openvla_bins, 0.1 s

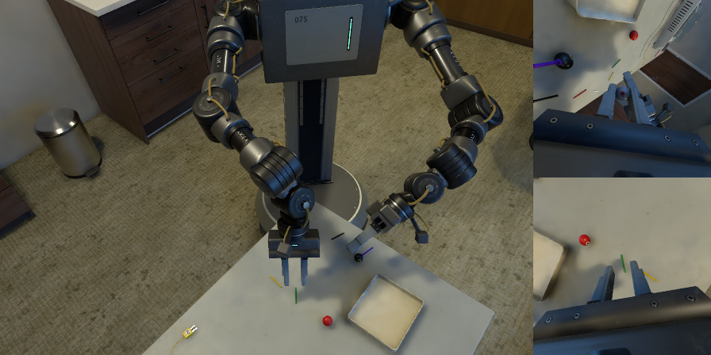R 66 235 873, 6 93 37, -100 3 7, 28. L 200 160 876, -75 66 8, -24 -17 -95, 22. Camera 868, -7 -67 -74

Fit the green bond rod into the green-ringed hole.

128 130 130 128 128 128 37 128 128 128 128 128 128 0
